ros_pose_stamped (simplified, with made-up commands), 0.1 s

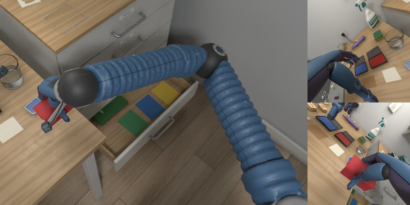R 731 -83 862, 1 0 -100, 100 0 1, 33, tips 15 12 145, 23 60 142, 6 59 142, -10 59 138. L 833 96 936, 0 0 -100, -97 -26 0, 116, tips 15 27 139, 23 -111 142, 6 -111 142, -10 -112 137. Camera 305 96 1637, 28 -43 -86, -74 -66 9
right_pose: {position: {x: 0.7311, y: -0.0830, z: 0.8624}, orientation: {x: 0.706, y: 0.708, z: 0.004, w: 0.002}}
right_gripper: {position: 0.0330}
right_thumb: {thumb_x: 0.0148, thumb_y: 0.0116, thumb_z: 0.1446}
right_index: {index_x: 0.0233, index_y: 0.0596, index_z: 0.1418}
right_middle: {middle_x: 0.0057, middle_y: 0.0594, middle_z: 0.1419}
right_ring: {ring_x: -0.0103, ring_y: 0.0592, ring_z: 0.1378}
left_pose: {position: {x: 0.8326, y: 0.0956, z: 0.9363}, orientation: {x: 0.793, y: -0.609, z: 0.001, w: 0.000}}
left_gripper: {position: 0.1162}
left_thumb: {thumb_x: 0.0152, thumb_y: 0.0268, thumb_z: 0.1388}
left_index: {index_x: 0.0230, index_y: -0.1108, index_z: 0.1422}
left_middle: {middle_x: 0.0060, middle_y: -0.1109, middle_z: 0.1421}
left_ring: {ring_x: -0.0105, ring_y: -0.1116, ring_z: 0.1374}

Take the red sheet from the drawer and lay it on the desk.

right_pose: {position: {x: 0.7275, y: -0.0404, z: 0.8407}, orientation: {x: 0.706, y: 0.708, z: 0.004, w: 0.001}}
right_gripper: {position: 0.0323}
right_thumb: {thumb_x: 0.0148, thumb_y: 0.0121, thumb_z: 0.1447}
right_index: {index_x: 0.0233, index_y: 0.0593, index_z: 0.1417}
right_middle: {middle_x: 0.0057, middle_y: 0.0595, middle_z: 0.1419}
right_ring: {ring_x: -0.0103, ring_y: 0.0587, ring_z: 0.1377}
left_pose: {position: {x: 0.8324, y: 0.0958, z: 0.9354}, orientation: {x: 0.793, y: -0.609, z: 0.000, w: 0.000}}
